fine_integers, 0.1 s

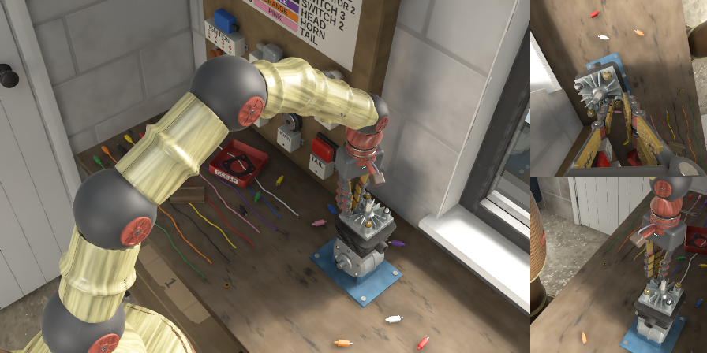R 597 -326 257, 1 0 -100, -66 75 0, 20. Base. Camera -320 -410 1306, 65 21 -73, 32 -95 2
59695,-32639,25749,-11010,29341,-7,1978,0,0,0

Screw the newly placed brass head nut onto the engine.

59810,-32759,25755,-17906,25720,49,1981,11,-1,0
